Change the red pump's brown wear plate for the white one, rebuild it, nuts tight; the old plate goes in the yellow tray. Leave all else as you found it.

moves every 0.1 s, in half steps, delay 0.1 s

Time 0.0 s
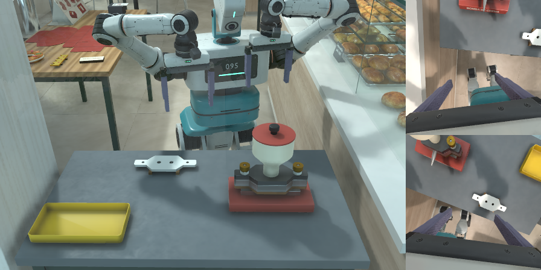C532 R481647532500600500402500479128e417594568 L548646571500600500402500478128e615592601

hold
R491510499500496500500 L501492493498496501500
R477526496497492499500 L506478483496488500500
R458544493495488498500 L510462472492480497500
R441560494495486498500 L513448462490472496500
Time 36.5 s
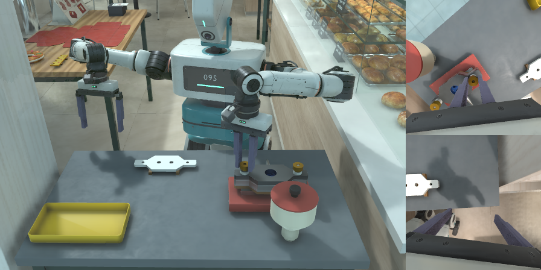C532 R402678554497599487403500523128e372631628 L521670482500600500414500552027e588621511

hold
L500500500500500500500
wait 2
L500500500500454500500e502488506
L500500500500408500500
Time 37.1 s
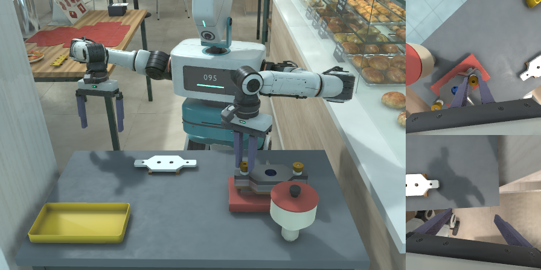C532 R402678554497599487403500523128e372631628 L521670482500600500409500541027e588620511

L500500500500390500500
L500500500500388500500
L500500500500388500500e500484506
L502500499500388500500
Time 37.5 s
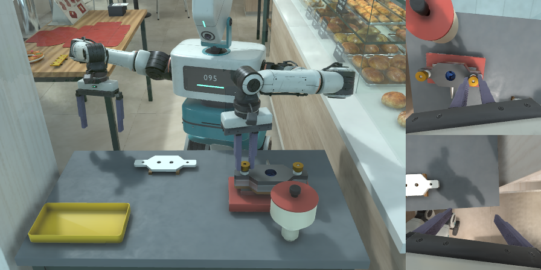C532 R402678554497599487403500523128e372631628 L521670482500600500405500470027e588619512

L502500499500388500500
L502500499499388498500
L502500499499388498500e499482507
L502500499500390500500
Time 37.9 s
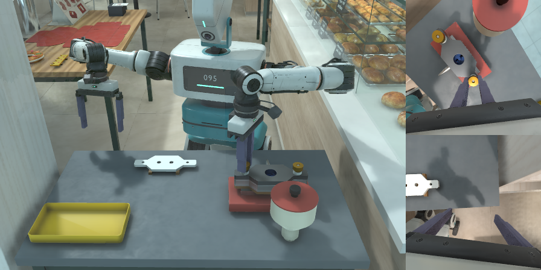C532 R402678554497599487403500523128e372631628 L521670482500600500468500405027e588615513

L502500499500390500500
L502500499500388500500e497480508
L503500501500388500500
L503500501500388500500
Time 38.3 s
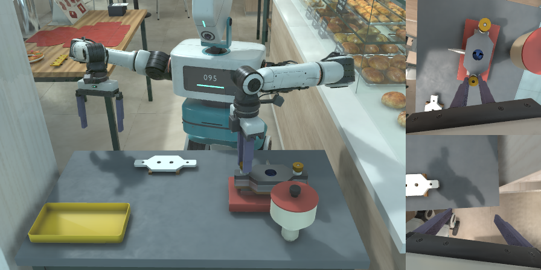C532 R402678554497599487403500523128e372631628 L521670482500600500540500408027e588612515

L503500501502388499500
L501500502502390499500e495480509
L501500502500390500500
L501500502500388500500
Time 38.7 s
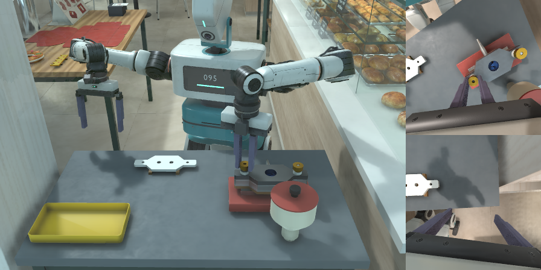C532 R402678554497599487403500523128e372631628 L521670482500600500595500468027e588608516

L501500502502388499500
L501500502502388499500e494478511
L501500502500388500500
L501500502500390500515
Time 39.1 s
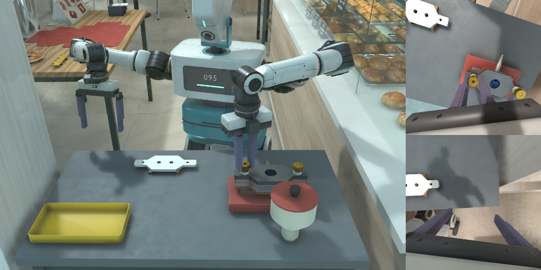C532 R402678554497599487403500523128e372631628 L521670482500600500581500558027e587603519

L501500502500390500500
L501500502500404500500e490478513
L500500500500480500500
L499498498500564500500
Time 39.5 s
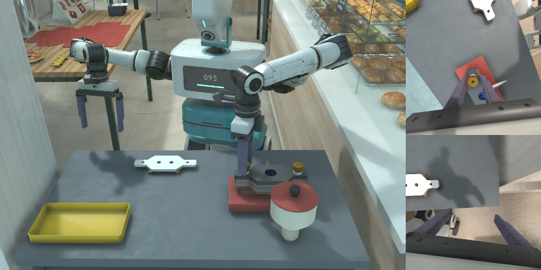C532 R402678554497599487403500523128e372631628 L522670482500600500539500592042e585600521

L500500500500604500500
L500500500500612500500
L500500500500612500500
L500500500500612500500e503516490
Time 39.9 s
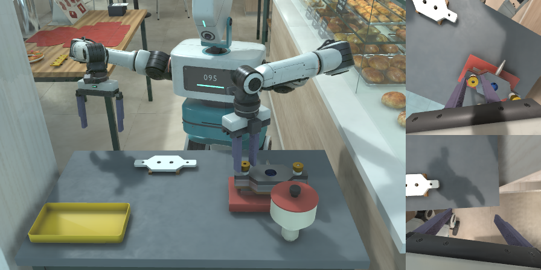C532 R402678554497599487403500523128e372631628 L521670482500600500589500545042e587604519

L500500500500612500500
L500500500500612500500
L500502500500610500500
L500500500500610500500e501514493
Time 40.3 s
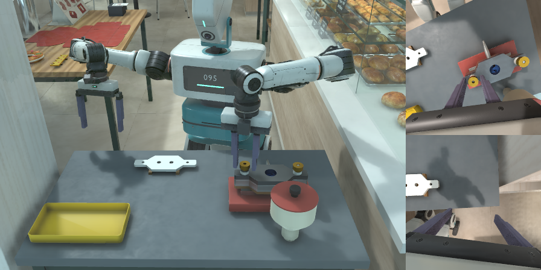C532 R402678554497599487403500523128e372631628 L522670482500600500593500463042e588608517

L500500500500612500500
L500500500500612500500
L500500500502612499500
L500500500500610500500e500512494
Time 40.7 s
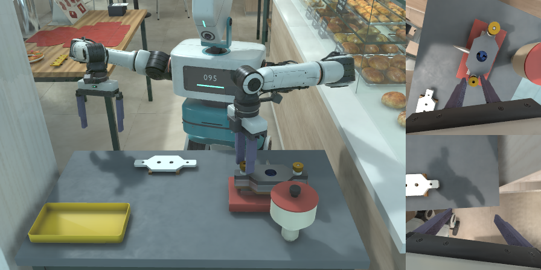C532 R402678554497599487403500523128e372631628 L522670482500600500525500403042e588613514

L498500501500610500500
L500500500500612500500
L500500500500612500500
L500500500500610500500e500510496
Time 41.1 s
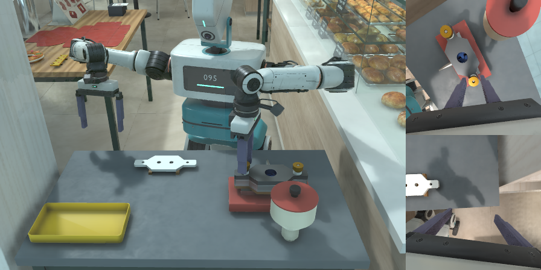C532 R402678554497599487403500523128e372631628 L521670482500600500445500416042e588616513

L500500500500610500500
L500500500500612500500
L500502500502612499500
L500500500500612500474e498510496
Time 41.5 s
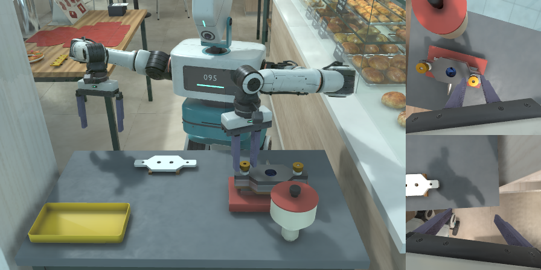C532 R402678554497599487403500523128e372631628 L521670482500600500403500475042e589618512

L500500500500612500500
L500500500500604500500
L500502500500564500500
L500500500500522500500
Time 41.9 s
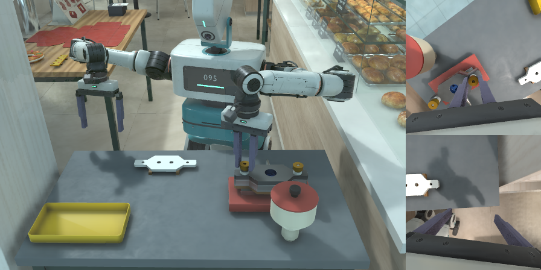C532 R402678554497599487403500523128e372631628 L521670482500600500413500549027e588621511

hold
hold
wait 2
L500500500500456500500
L500500500500412500500e502486506
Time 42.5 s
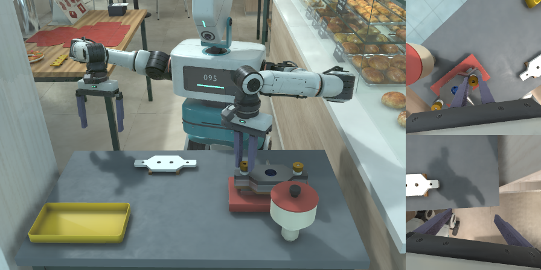C532 R402678554497599487403500523128e372631628 L521670482500600500413500549027e588621511

L500500500500396500500
L500500500499396498500
L500500500500396500500
L500500500500394500500e500484506
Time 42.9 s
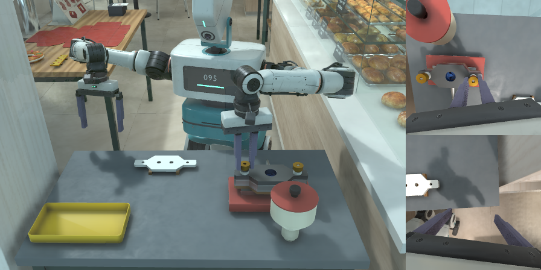C532 R402678554497599487403500523128e372631628 L521670482500600500403500475027e588619512

L502500499500394500500
L502500499500394500500
L502500499502394499500
L502500499500394500500e499482507
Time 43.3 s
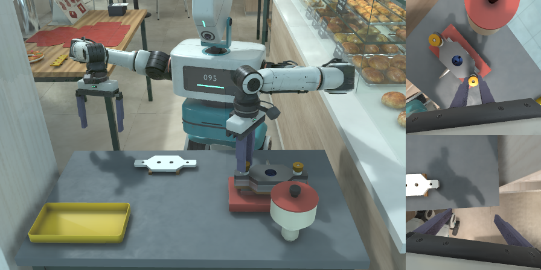C532 R402678554497599487403500523128e372631628 L521670482500600500459500409027e588616513

L502500499499394498500
L502500499499396498500
L503500501500396500500
L503500501500394500500e497482508
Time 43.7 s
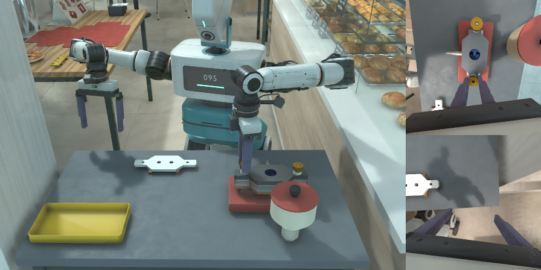C532 R402678554497599487403500523128e372631628 L521670482500600500526500404027e588613514

L503500501502394499500
L501500502502394499500
L501500502502394499500
L501500502502396499500e495478509
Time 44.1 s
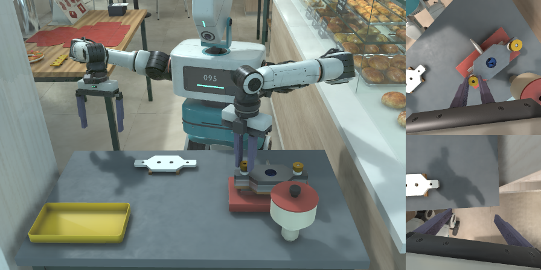C532 R402678554497599487403500523128e372631628 L521670482500600500587500451027e588610516

L501498502502396499500
L501496502500394500500
L501496502500394500500
L500494500500402500500
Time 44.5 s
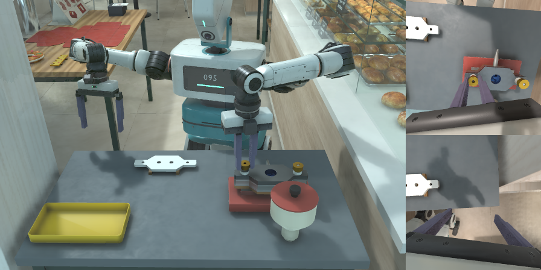C532 R402678554497599487403500523128e372631628 L521669482500600500596500528027e587606518

L500496500502440499500e493484509
L500498500500478500500
hold
hold
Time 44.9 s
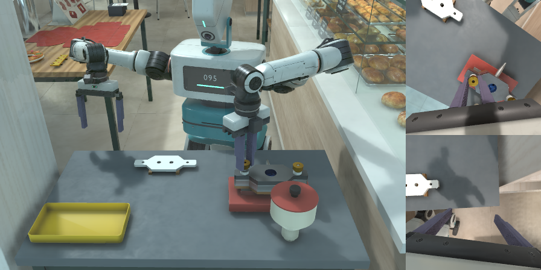C532 R402678554497599487403500523128e372631628 L521669482500600500579500561027e586603520

L500474500
L493456505500504500500
L470474521500516500500
L446508537499530498500
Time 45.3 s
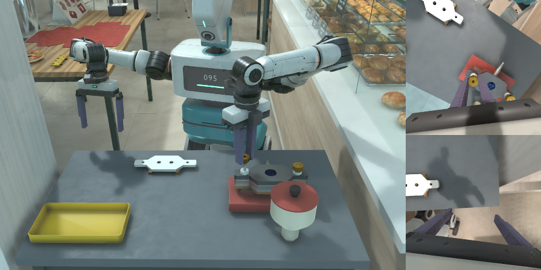C532 R402678554497599487403500523128e372631628 L520663483499600500581501559027e586601520

L438544544499534498500
L440570544501532502500
L447584539501530502500
L450586536501528502500
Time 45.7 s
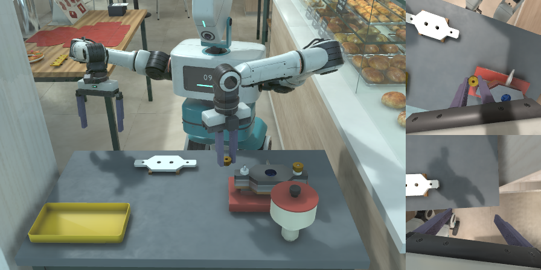C532 R402678554497599487403500523128e372631628 L507674492500600500592500538027e579602517

L454580531501524502500
L463572526501520502500e465520484
L479558517500512500500
L490544508500506500500
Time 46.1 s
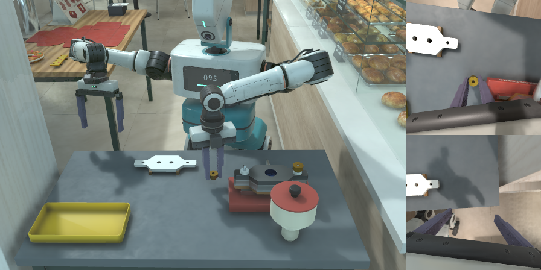C532 R402678554497599487403500523128e372631628 L498691498500600500598500522027e571608513

L498530501
L500522500500500500515
L500512500
hold
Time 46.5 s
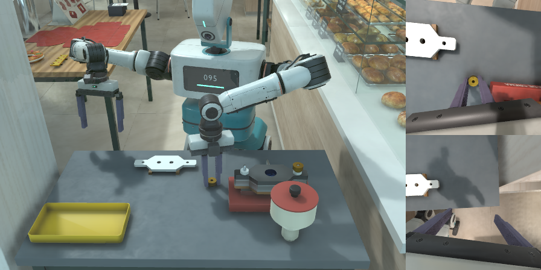C532 R402678554497599487403500523128e372631628 L498698498500600500598500521027e569610511

hold
hold
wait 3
L500478500
L504452498
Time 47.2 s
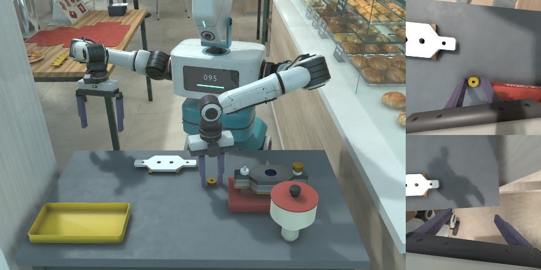C532 R402678554497599487403500523128e372631628 L498698499500600500598500521042e569610511

L519430494500508500500
L539422489500516500500
L557424481500524500500
L571430478500530500500
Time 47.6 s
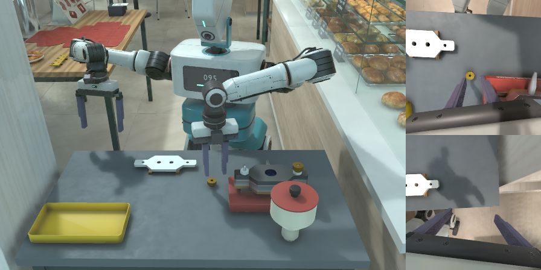C532 R402678554497599487403500523128e372631628 L504682497500600500599500513042e578606515

L579438477500534500500
L583444475500534500500
L583452475499534498500e559502523
L585460474501536497500e555506523
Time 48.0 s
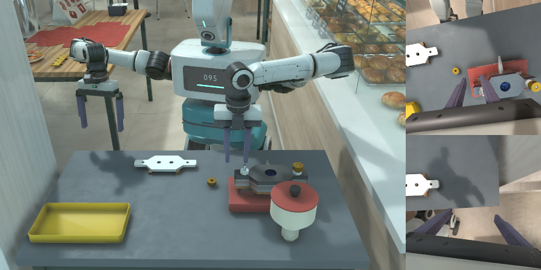C532 R402678554497599487403500523128e372631628 L519670492499600500600501491042e590606518

L586466474501536497500e552512522
L586468474499536498500
L585466474500536500500
L583468475500536500500
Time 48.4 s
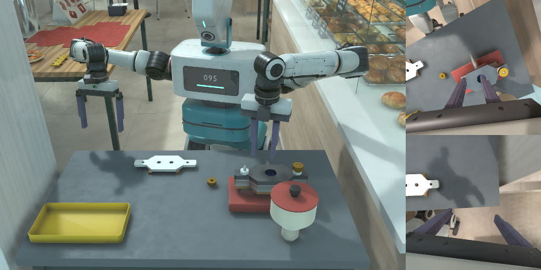C532 R402678554497599487403500523128e372631628 L540661486500600500592500461042e604610525

L579472477499534498500
L572478480499530498500
L552496485501522497500
L532514489501514497500
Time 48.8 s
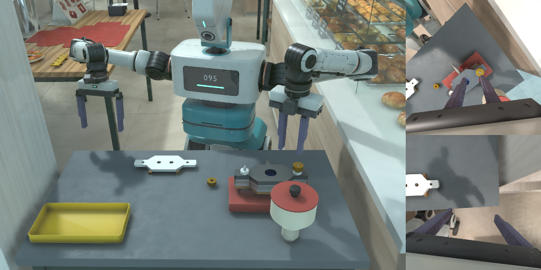C532 R402678554497599487403500523128e372631628 L556656482499600500580501441042e611614528

L515520494499508498500
L504516498
L500510500
L500504500500498500500
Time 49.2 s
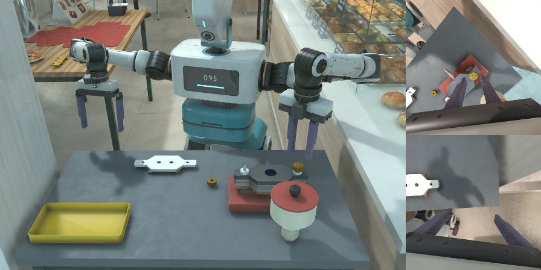C532 R402678554497599487403500523128e372631628 L559659481500600500577500436042e612615528

L500502500
hold
hold
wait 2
L500516500e503500503
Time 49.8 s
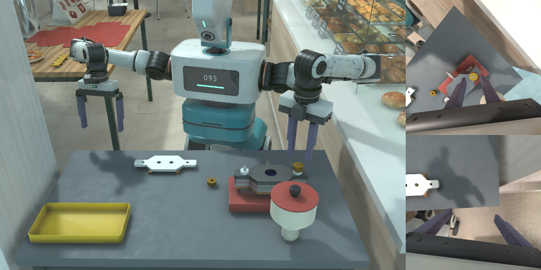C532 R402678554497599487403500523128e372631628 L559660481500600500578500437042e612616528

L500532500e508506503
L500542500
L500546500
L500536500
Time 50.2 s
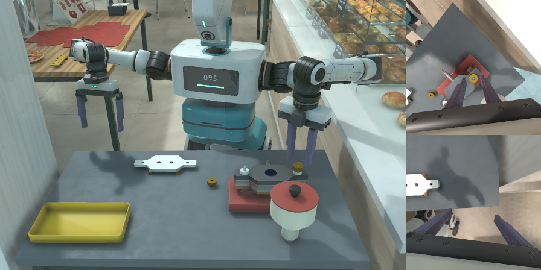C532 R402678554497599487403500523128e372631628 L559666480500600500578500437042e613617528

L500522500500506500500
L500510500500530500500
L500502500500556500474
L500500500500568500500
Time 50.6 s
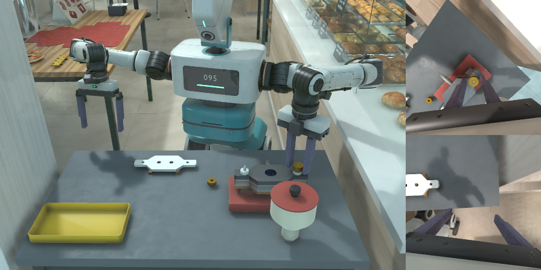C532 R402678554497599487403500523128e372631628 L559671481500600500567500426042e615620528

L500500500500564500500
L500500500500540500500e501498502
hold
hold
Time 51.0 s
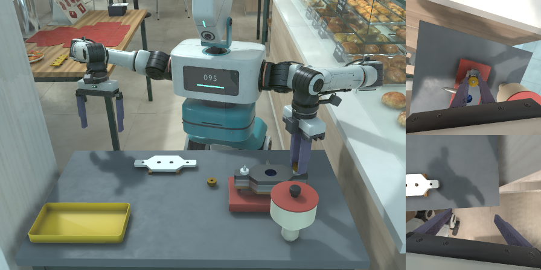C532 R402678554497599487403500523128e372631628 L559671480500600500536500407027e615620528

hold
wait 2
L500500500500456500500
L500500500500412500500
L500500500500392500500e500490504
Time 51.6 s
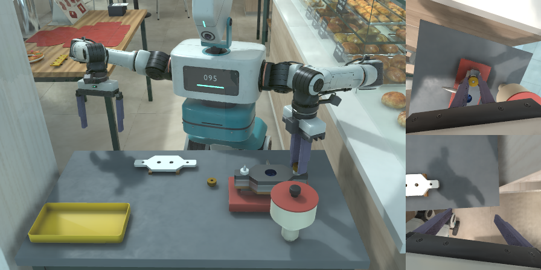C532 R402678554497599487403500523128e372631628 L559671480500600500555500416027e615620528

L500500500500392500500
L500500500500392500500
L500500500500392500500
L500500500500392500500e500488504
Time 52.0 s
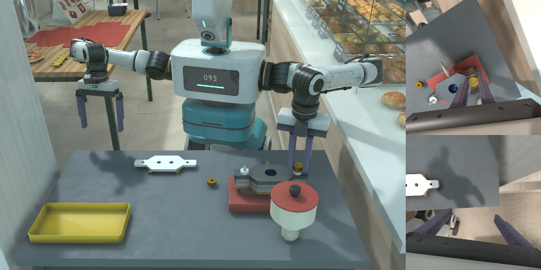C532 R402678554497599487403500523128e372631628 L559671480500600500598500482027e614618528

L500500500500392500500
L500500500500392500500
L500500500500394500500
L500500500500394500500e499488507
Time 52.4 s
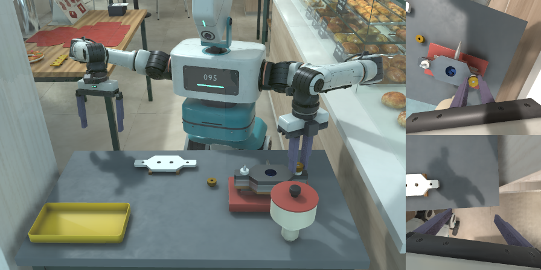C532 R402678554497599487403500523128e372631628 L559671480500600500586500550027e614617529

L500500500500392500515
L500500500500392500500
L500500500500408500500
L500500500500484500500
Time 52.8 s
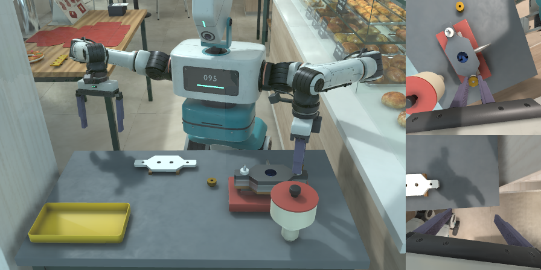C532 R402678554497599487403500523128e372631628 L559671480500600500524500597028e614615530

L500500500500564500500e500500500
L500500500500604500500
L500498500500612500500
L502500499500612500500
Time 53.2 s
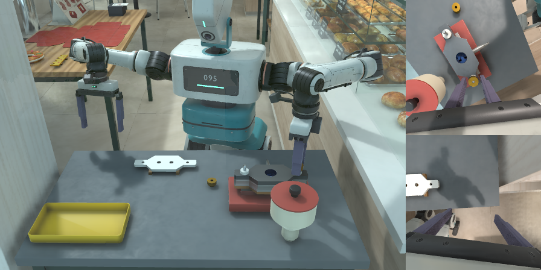C532 R402678554497599487403500523128e372631628 L559671480500600500548500588042e614615530

L502500499500612500500e504508498
L500500500500610500500
L498500501500610500500
L500502500500612500500
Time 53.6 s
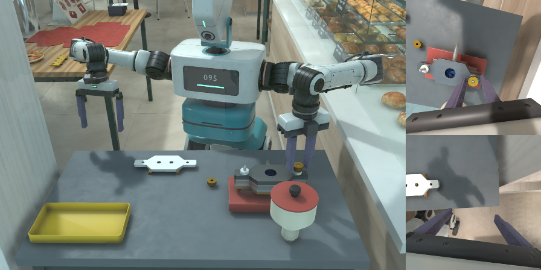C532 R402678554497599487403500523128e372631628 L559671480500600500597500523042e614617529

L500500500500612500500e502506499
L500500500500612500500
L500500500500612500500
L500500500501610502500e502506499
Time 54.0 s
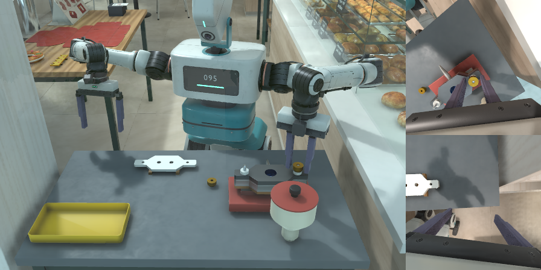C532 R402678554497599487403500523128e372631628 L559671480501600500582500443042e614619528

L500500500501610502500
L500498500500612500500
L500500500500612500500
L500500500500612500500e498504496
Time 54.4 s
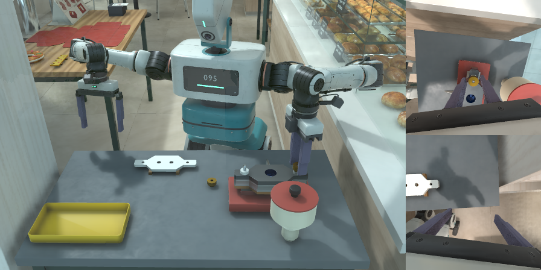C532 R402678554497599487403500523128e372631628 L559671480500600500513500401042e615621528

L500500500500610500500
L500500500500610500500
L500502500500612500500e499504498
L500500500500612500500
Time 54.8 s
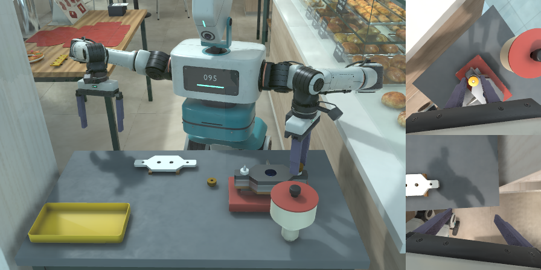C532 R402678554497599487403500523128e372631628 L559671480500600500427500431042e615623527

L500500500500612500474
L500502500500612500500
L500500500500604500500e499502498
L500500500500564500500
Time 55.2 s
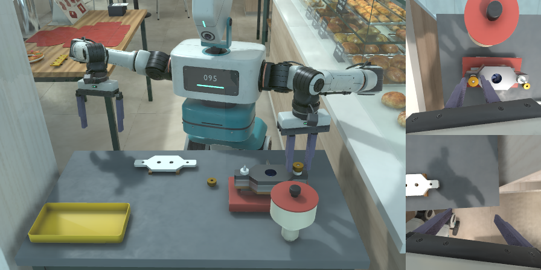C532 R402678554497599487403500523128e372631628 L559671480500600500400500498042e615624526

L500498500500522500500
hold
hold
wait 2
L500500500500454500500
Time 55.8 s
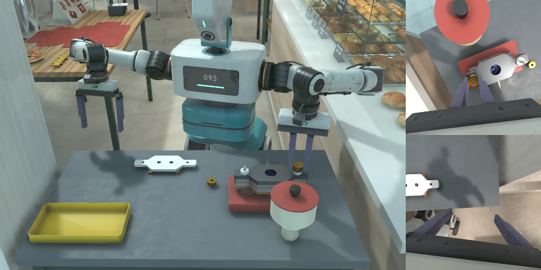C532 R402678554497599487403500523128e372631628 L559671480500600500403500526027e615624526

L500500500500408500500
L500500500500390500500
L500500500500390500500e500488504
L500500500500390500500
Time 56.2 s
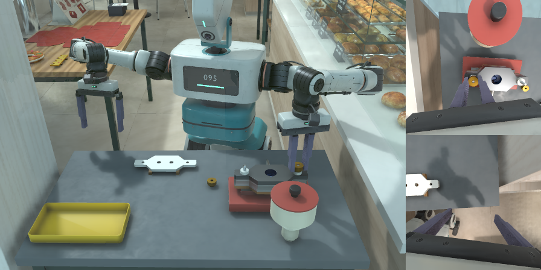C532 R402678554497599487403500523128e372631628 L559671480500600500404500472027e615624526

L500500500500388500500
L500500500500388500500
L500500500500388500500e499490503
L500500500500388500500
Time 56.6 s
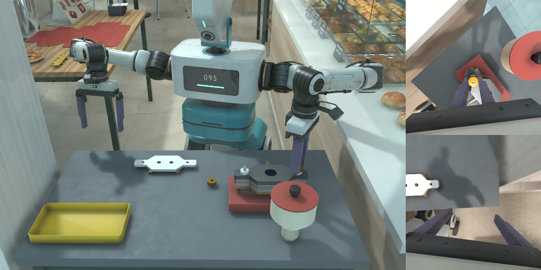C532 R402678554497599487403500523128e372631628 L559671480500600500465500406027e615622527

L500500500500390500500
L500500500500390500500e500490504
L501500502500388500500
L501500502500388500500
